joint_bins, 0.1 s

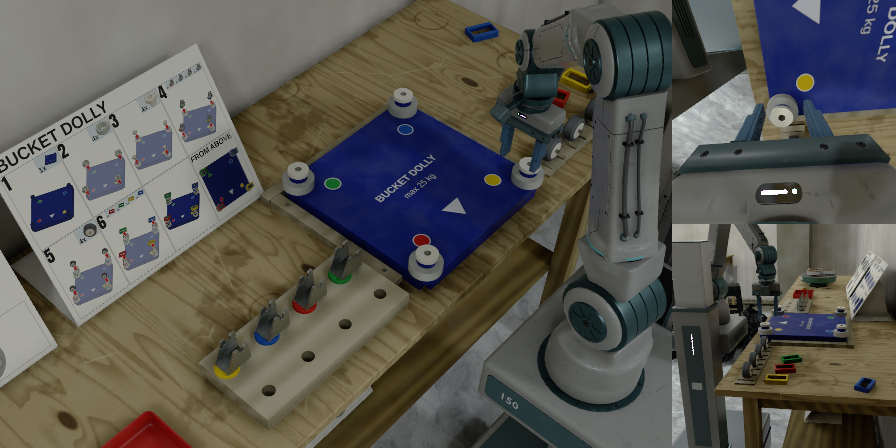R joints 97 9 -31 123 7 49 -133, -159 -311 109, 1 0 -100, 2 -100 0, 52. Torso joints 453. Base. Camera 955 283 1200, -51 -47 -72, -69 73 1

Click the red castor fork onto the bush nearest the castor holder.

118 123 132 131 124 129 144 120 128 128 128 128
